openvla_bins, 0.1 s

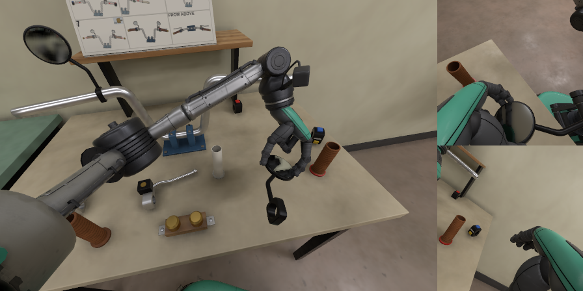R 494 71 238, -1 29 96, -11 -95 29, 96, tips 15 -12 123, 21 106 124, 4 106 125, -13 107 122, -28 104 102. L 146 46 380, -31 91 28, -95 -27 -16, 69, tips 15 -6 124, 24 -89 126, 6 -89 125, -10 -43 56, -22 -42 51. Base. Head 14 34. Camera 458, -5 -70 -71

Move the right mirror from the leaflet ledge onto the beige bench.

128 128 128 128 128 128 255 128 128 128 128 128 128 128 128 128 128 128 128 128 128 128 130 131 131 131 146 135 142 128 128 128 128 128 128 128 128 128 128 128 128 128 128 128 128 128 128 128 128
